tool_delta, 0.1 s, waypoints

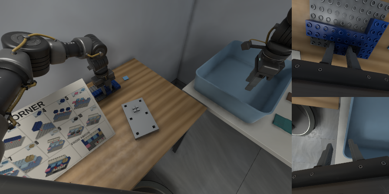R 409 403 384, 0 100 0, 45 0 89, 42. L -222 615 530, 0 100 0, 74 0 67, 31. Base. Head 6 52. Camera 644, 0 79 62, 100 0 0

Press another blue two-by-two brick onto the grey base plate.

R500500500500500501500 L499499505500500501470 B500500500
